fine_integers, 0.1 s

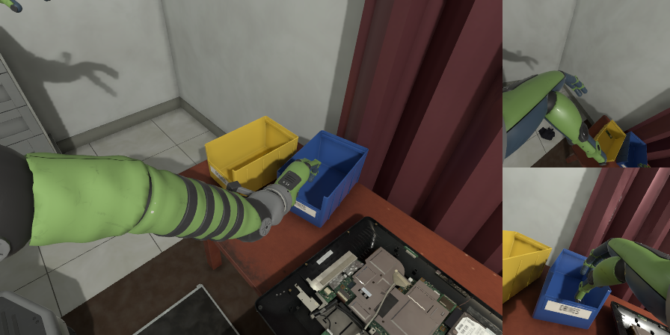R 948 -227 126, 58 22 -78, 80 5 60, 37, tips 15 15 146, 23 67 144, 6 67 144. L 606 177 523, 69 -43 -58, -48 -87 6, 118, tips 15 27 141, 23 -110 144, 6 -110 144. Camera 533 -563 669, 45 58 -68, 78 -63 -1
94845,-22720,12575,17947,20242,8307,3707,1506,1493,14646,2320,6718,14410,598,6681,14404,60575,17696,52293,24940,-6029,12580,11810,1510,2746,14094,2316,-11017,14383,612,-11025,14371

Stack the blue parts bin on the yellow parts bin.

94931,-22712,12214,17944,20237,8319,3713,1512,1444,14636,2298,6649,14400,597,6635,14352,60590,17717,52286,24940,-6029,12594,11810,1510,2746,14094,2316,-11017,14383,612,-11025,14371
